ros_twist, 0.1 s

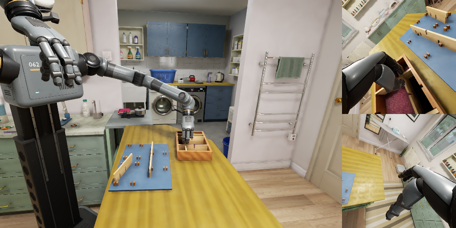R 516 -188 1318, 0 0 -100, 100 0 0, 96, tips 17 -13 122, 29 106 123, 6 107 125, -18 107 121. L 603 390 938, -1 3 -100, -49 87 3, 15, tips 17 -31 123, 25 -62 125, 6 -62 124, -13 -40 67. Base. Camera 960 -423 1363, -46 84 -30, 87 49 2

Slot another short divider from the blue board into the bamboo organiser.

right_twist: {linear: {x: 0.000, y: 0.000, z: 0.000}, angular: {x: 0.00, y: 0.00, z: 0.00}}
right_gripper: {position: 0.096}
right_thumb: {thumb_x: 0.000, thumb_y: 0.000, thumb_z: 0.000}
right_index: {index_x: 0.000, index_y: 0.000, index_z: 0.000}
right_middle: {middle_x: 0.000, middle_y: 0.000, middle_z: 0.000}
right_ring: {ring_x: 0.000, ring_y: 0.000, ring_z: 0.000}
left_twist: {linear: {x: -0.028, y: -0.072, z: 0.117}, angular: {x: -0.04, y: 0.00, z: -0.55}}
left_gripper: {position: 0.015}
left_thumb: {thumb_x: 0.000, thumb_y: 0.000, thumb_z: 0.000}
left_index: {index_x: 0.000, index_y: 0.000, index_z: 0.000}
left_middle: {middle_x: 0.000, middle_y: 0.000, middle_z: 0.000}
left_ring: {ring_x: 0.000, ring_y: 0.000, ring_z: 0.000}
cmd_vel: {linear: {x: 0.000, y: 0.000}, angular: {z: 0.00}}
